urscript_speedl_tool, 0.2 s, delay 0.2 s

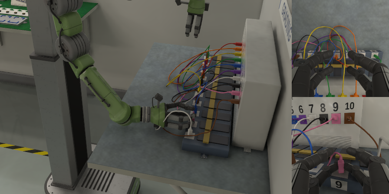R 180 746 1008, 100 2 -1, -1 -2 -100, 24, tips 19 -20 147, 18 20 147, -18 13 146, -18 -11 146. L 214 576 1384, -4 100 1, 27 1 96, 28, tips 19 22 146, 18 -22 146, -18 -22 146, -18 22 146. Base. Camera 816, 1 55 83, 100 -2 0

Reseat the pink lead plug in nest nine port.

speedl(in_tool([0.001, -0.001, -0.002, 0.00, 0.00, 0.00]), a=5) # right
rq_move(207) # right
set_thumb([0.000, 0.000, 0.000]) # right
set_index([0.000, 0.000, 0.000]) # right
set_middle([0.000, 0.000, 0.000]) # right
set_ring([0.000, 0.000, 0.000]) # right
speedl(in_tool([0.002, 0.000, -0.001, 0.00, 0.00, 0.00]), a=5) # left
rq_move(199) # left
set_thumb([0.000, 0.000, 0.000]) # left
set_index([0.000, 0.000, 0.000]) # left
set_middle([0.000, 0.000, 0.000]) # left
set_ring([0.000, 0.000, 0.000]) # left
set_base([0.000, 0.000, 0.00])
